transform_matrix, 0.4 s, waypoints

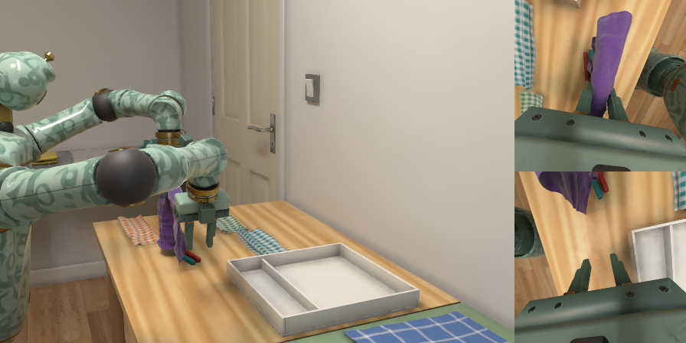R 523 -200 112, 0 28 -96, 100 0 0, 36. L 515 7 181, -4 -10 -99, -100 0 4, 25. Base. Camera 189 -1307 521, 39 90 -21, 92 -40 -1
right matrix: 0.002 1.000 -0.002 0.523 0.961 -0.001 0.278 -0.200 0.278 -0.002 -0.961 0.112; gripper: 0.036
left matrix: 0.004 -0.999 -0.036 0.515 -0.995 0.000 -0.104 0.007 0.104 0.037 -0.994 0.181; gripper: 0.025
base: 0.000 0.000 0.000

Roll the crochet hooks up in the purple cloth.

right matrix: 0.002 1.000 -0.002 0.523 0.961 -0.001 0.278 -0.201 0.278 -0.002 -0.961 0.112
left matrix: 0.005 -0.999 -0.039 0.515 -0.995 0.000 -0.103 0.007 0.103 0.039 -0.994 0.181; gripper: 0.023
